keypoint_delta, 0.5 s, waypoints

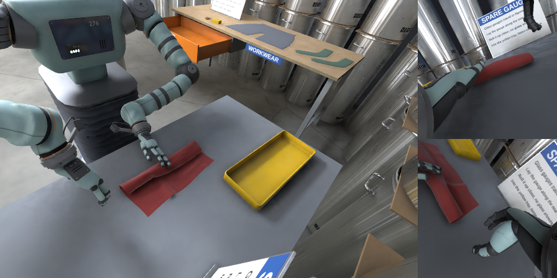R -231 474 258, -9 99 5, 85 10 -52, 48, tips 13 9 104, 18 70 105, 3 70 105. L -140 567 418, 6 82 -57, -77 40 49, 26, tips 47 -87 63, 23 -120 81, 5 -131 83. Base. Camera 550, 8 70 71, 99 -12 0

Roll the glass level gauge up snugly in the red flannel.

R500501499497499503505500499t500500500i500500500m500500500 L556507448501499498495503503t501500501i500500500m497503504 B500500500
